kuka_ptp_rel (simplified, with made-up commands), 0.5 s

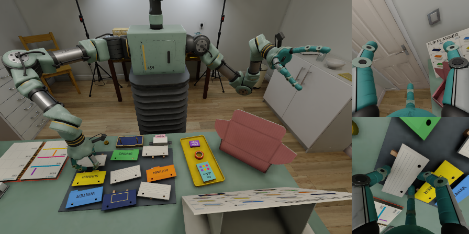R joints 97 53 -124 102 109 -73 69, 469 -329 19, 0 1 -100, 100 -2 0, 52, tips 0 -54 146, 20 14 149, -20 14 149. L joints 12 48 43 141 76 -97 143, 438 487 394, 98 17 -7, 17 -98 7, 142, tips 0 82 147, 71 -41 147, -71 -41 147. Torso joints 353. Base. Camera 914 -15 627, -76 10 -64, 12 99 1

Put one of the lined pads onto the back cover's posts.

R: PTP_REL {A1 7.80, A2 0.60, A3 -0.18, A4 7.08, A5 5.22, A6 -6.04, A7 6.55}
R: GRIP(36.5)
L: PTP_REL {A1 -0.02, A2 -0.02, A3 0.05, A4 -0.01, A5 0.02, A6 0.01, A7 -0.03}
